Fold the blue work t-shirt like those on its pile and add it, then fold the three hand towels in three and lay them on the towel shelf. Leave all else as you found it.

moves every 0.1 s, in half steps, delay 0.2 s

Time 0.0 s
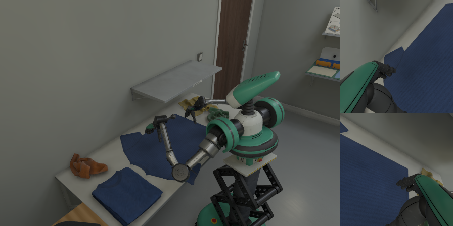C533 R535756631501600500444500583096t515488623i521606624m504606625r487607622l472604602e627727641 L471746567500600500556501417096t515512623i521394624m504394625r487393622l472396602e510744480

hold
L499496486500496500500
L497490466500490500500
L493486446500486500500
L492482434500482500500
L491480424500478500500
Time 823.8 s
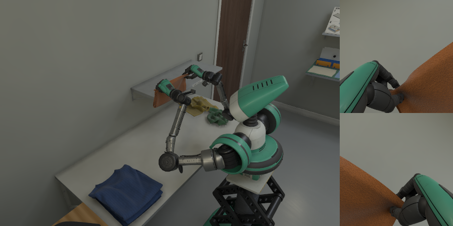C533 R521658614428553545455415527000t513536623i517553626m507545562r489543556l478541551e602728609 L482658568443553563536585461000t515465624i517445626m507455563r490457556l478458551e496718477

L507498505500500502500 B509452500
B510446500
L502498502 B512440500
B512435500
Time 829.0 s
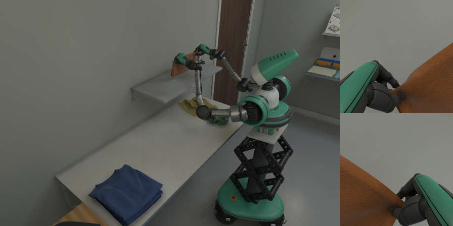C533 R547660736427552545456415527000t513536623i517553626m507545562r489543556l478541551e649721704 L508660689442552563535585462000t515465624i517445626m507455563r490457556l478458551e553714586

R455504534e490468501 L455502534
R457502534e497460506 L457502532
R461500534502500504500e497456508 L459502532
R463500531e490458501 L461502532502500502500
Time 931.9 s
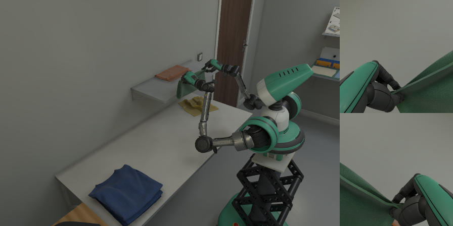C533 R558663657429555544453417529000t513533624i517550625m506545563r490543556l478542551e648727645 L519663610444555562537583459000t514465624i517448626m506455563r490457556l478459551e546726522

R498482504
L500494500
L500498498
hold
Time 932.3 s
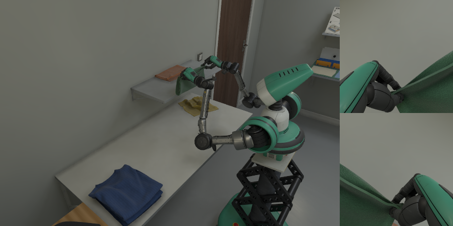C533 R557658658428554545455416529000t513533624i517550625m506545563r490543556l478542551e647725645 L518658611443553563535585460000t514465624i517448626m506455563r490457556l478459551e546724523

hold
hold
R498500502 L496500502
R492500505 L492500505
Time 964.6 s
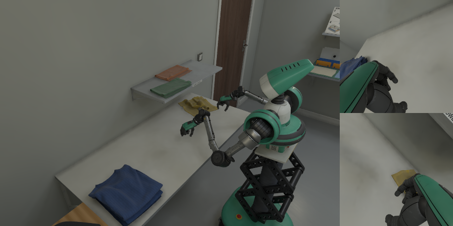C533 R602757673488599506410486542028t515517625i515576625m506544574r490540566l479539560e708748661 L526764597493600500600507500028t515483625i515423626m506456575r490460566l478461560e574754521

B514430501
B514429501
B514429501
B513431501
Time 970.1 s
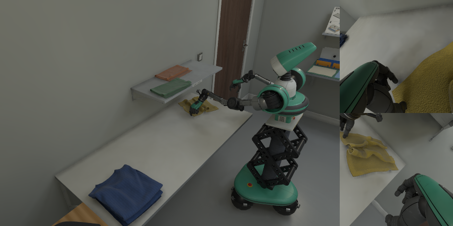C533 R643757749488599506410486541028t515517625i515576625m506544574r490540566l479539560e748748738 L548790705500600501589499545026t514482624i515425626m506456575r490460566l478461560e619732646

L502506500i500506500e498500498
L502506498t501496500i500506500
L502506498t501495500i500506500
L502506498t501495500i500506500
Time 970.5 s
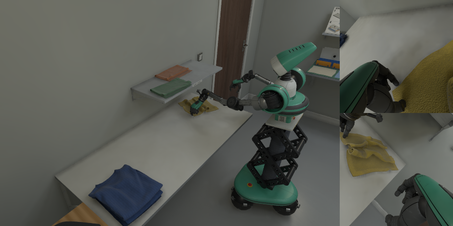C533 R643757749488599506410486541028t515517625i515576625m506544574r490540566l479539560e749748738 L549790706500600501589499545019t514478624i515432626m506456575r490460566l478461560e618731645

L502506500498498500500t501495500i501506500
L502506500t501494500i501506500
L502506498t501494500i501506500
L502506498t501494500i500506500
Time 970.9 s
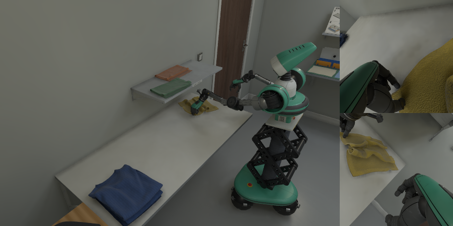C533 R643757749488599506410486541028t515517625i515576625m506544574r490540566l479539560e748748738 L549790706500600501589499546012t514475625i516439626m506456575r490460566l478461560e618731645

L502508498t501494500i501506500
L504508500t501494500i501507499
Lt501493499i501507498
L502508498t501493499i501506498
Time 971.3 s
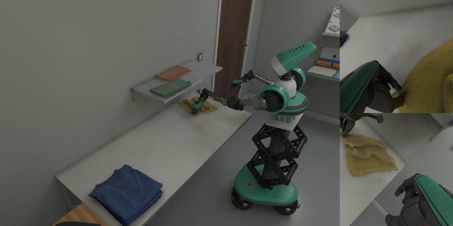C533 R643757749488599506410486541028t515517625i515576625m506544574r490540566l479539560e748748738 L550790706500600501589499546004t514470625i516446626m506456575r490460566l478461560e619731646

L502508498
L502508498t502485495i502514495m500500497r500500498l501500498
L504508500t503476491i504523490r500500497
Lt503473489i505526487m500500497l501500497
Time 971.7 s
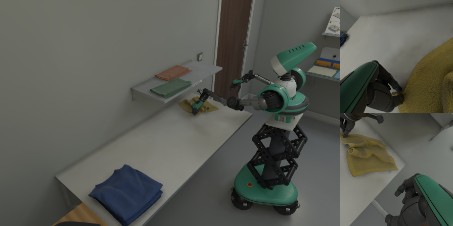C533 R643757749488599506410486541028t515517625i515576625m506544574r490540566l479539560e748748738 L551790707500600501589499546000t514467625i517448626m506456575r490460566l478461560e619731646

Lt503472489i505526487m500500497r500500497l501500497
Lm500500497r500500497
Lt503472489m500500497r500500497l500500498
Li505526486m500500497r500500497l500500498
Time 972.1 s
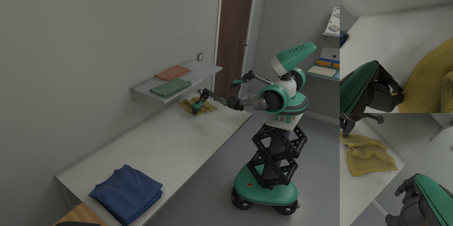C533 R643757749488599506410486541028t515517625i515576625m506544574r490540566l479539560e748748738 L551790707500600501589500546000t515466624i517450625m506456570r490460561l479461556e619731646

Lt503472489m500500497l500500498
Li505527486m500500497r500499497l500499498
Lm500500497l500499498
L500506498
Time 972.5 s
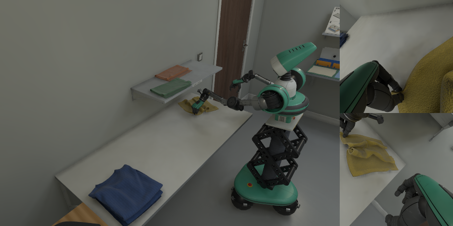C533 R643757749488599506410486541028t515517625i515576625m506544574r490540566l479539560e748748738 L551790707500600501589500546000t515465624i517450625m506456566r490460559l479461554e619731646

L503502492498504502500m500499498r499499499l500499499
L507494483498506502500l500499499
L512488475498508504500m500499499r500499499
L513482469498508504500r500498499l500499499
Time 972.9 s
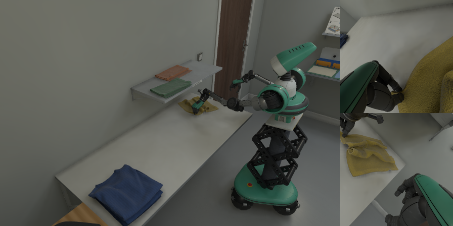C533 R643757749488599506410486541028t515517625i515576625m506544574r490540566l479539560e748748738 L551790706499600500590501544000t515465625i517450625m506456564r490459557l478459552e619733644

L517480464496510504500
L519480462496512504500
L523486460498514504500
L524488456498514504500
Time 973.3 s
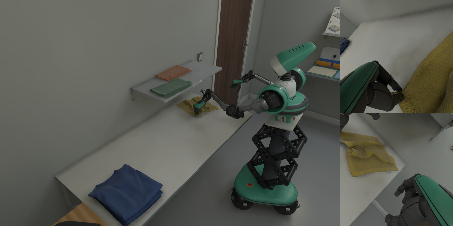C533 R643757749488599506410486541028t515517625i515576625m506544574r490540566l479539560e748748738 L554786699496600499592504539000t515465625i517450625m506455563r490457556l478458551e616742634

L528490451498514504500e491528426
L530490449498516504500
L531492447498516504500
L531492447496516504500
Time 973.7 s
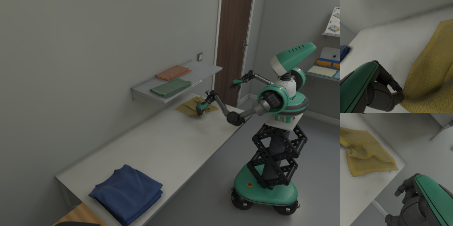C533 R643757749488599506410486541028t515517625i515576625m506544574r490540566l479539560e748748738 L559784690492600499595508529000t515465625i517450625m506455563r490457556l478458551e615749619

L529496447498516504500
L527498447498516504500
L525498448498514504500
L524498450498514504500
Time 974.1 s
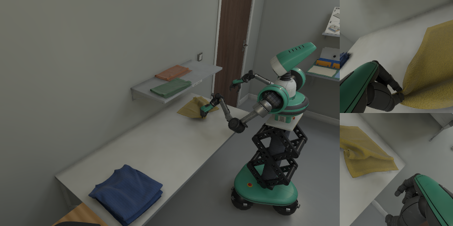C533 R643757749488599506410486541028t515517625i515576625m506544574r490540566l479539560e748748738 L565782679488599499598512517000t515465625i517450625m506455563r490457556l478458551e615753604

L522498454500512502500
L522498456500512502500
L519498460500510502500
L517500464498508502500e500484450
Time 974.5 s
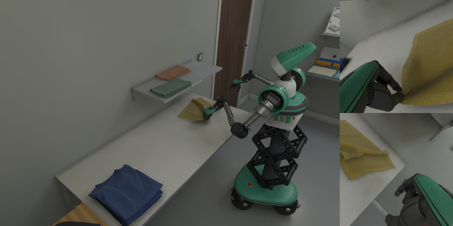C533 R643757749488599506410486541028t515517625i515576625m506544574r490540566l479539560e748748738 L570782668485599500599515507000t515465625i517450625m506455563r490457556l478458551e617753586

L513500469498508502500e500484458
L510500475e501488466
L507500485500504500500
hold
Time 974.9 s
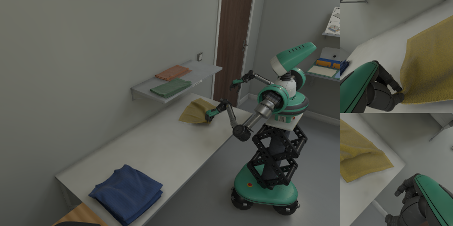C533 R643757749488599506410486541028t515517625i515576625m506544574r490540566l479539560e748748738 L573782662483599500599517501000t515465625i517450625m506455563r490457556l478458551e617751578

hold
hold
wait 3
B500502501
B499509508
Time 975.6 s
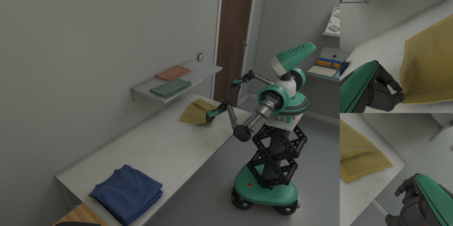C533 R643757749488599506410486541028t515517625i515576625m506544574r490540566l479539560e748748738 L574782661483599500599517500000t515465625i517450625m506455563r490457556l478458551e617750576

B496521518
B493533529
B491542536
B490546541
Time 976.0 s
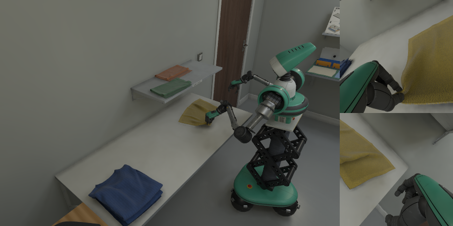C533 R637757744487599505408486538028t515517625i515576625m506544574r490540566l479539560e744748735 L571782652483598499598517504000t515465625i517450625m506455563r490457556l478458551e617750570

B490545541
B491540536
B493531528
B496520518
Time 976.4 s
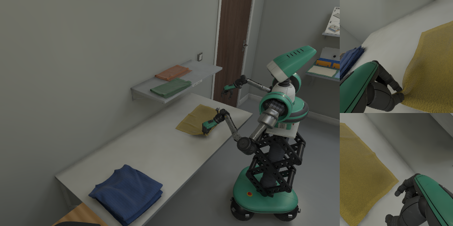C533 R616757715487599504405487527028t515517625i515576625m506544574r490540566l479539560e724748722 L561782617483599498597517515000t515465625i517450625m506455563r490457556l478458551e617750544

hold
hold
hold
hold
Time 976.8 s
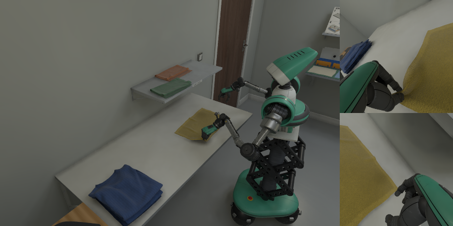C533 R609757705487599504404486523028t515517625i515576625m506544574r490540566l479539560e715748714 L558782604483599498597517519000t515465625i517450625m506455563r490457556l478458551e618750530

hold
hold
hold
hold
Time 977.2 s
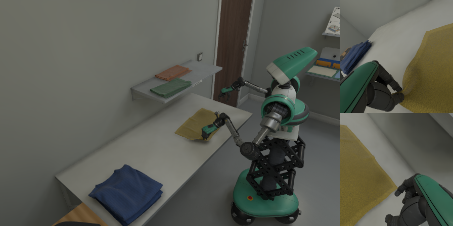C533 R610757706487599503404486523028t515517625i515576625m506544574r490540566l479539560e715748715 L559782605483599497597517519000t515465625i517450625m506455563r490457556l478458551e618750531

R493518513500496498500
R486534523500490496500
R477548532500484496500
R469556541497482494500
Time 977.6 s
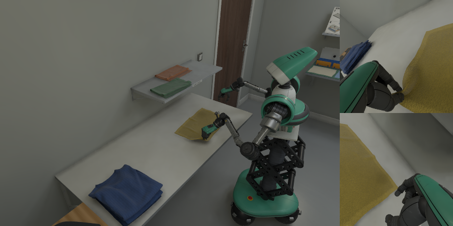C533 R609759707488599503403487521028t515517625i515576625m506544574r490540566l479539560e715748715 L559782605483599497597517519000t515465625i517450625m506455563r490457556l478458551e618750530

R462558552497480494500
R459556558499480494500
R455550560499478494500
R451542561499476492500
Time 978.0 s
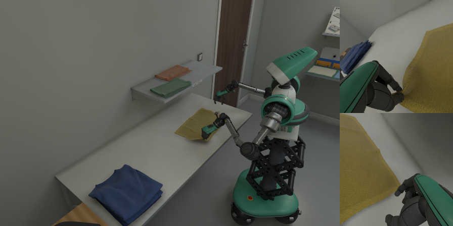C533 R601772718492600500400492506028t515517625i515576625m506544574r490540566l479539560e710748715 L559782605483599497597517519000t515465625i517450625m506455563r490457556l478458551e618750530

R449534561499476492500
R451528559501478494500
R458520550502482496500
R468512541502486496500
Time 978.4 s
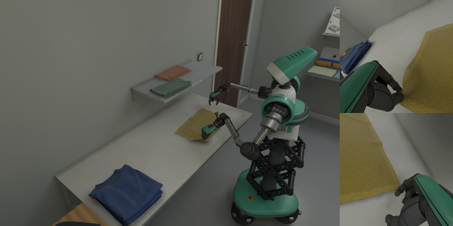C533 R591780731498600499401498489028t515517625i515576625m506544574r490540566l479539560e696745715 L558782605483599497597517519000t515465625i517450625m506455563r490457556l478458551e618750530

R482506522
hold
hold
hold
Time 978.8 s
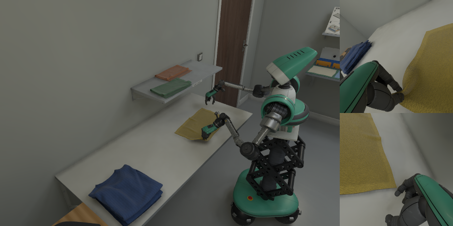C533 R586782736500600500401500483028t515517625i515576625m506544574r490540566l479539560e688742715 L558782605483599497597517519000t515465625i517450625m506455563r490457556l478458551e618750530

hold
R500500502
L500500502 B500500501
R500498500 L501500506 B500501502
L503498510500502500500 B500501504
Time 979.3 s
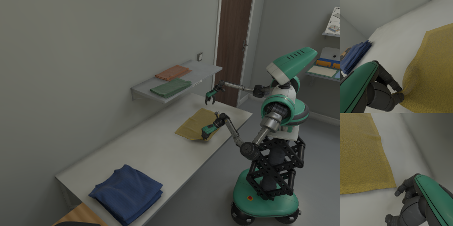C533 R586782736500600500401500483028t515517625i515576625m506544574r490540566l479539560e688742715 L558782605483599497597517519000t515465625i517450625m506455563r490457556l478458551e618750530

L503498514500504500500 B501502506
L504500518500504500500 B501502508
L504500522500504500500 B501503510
L504500526500504500500 B501503511
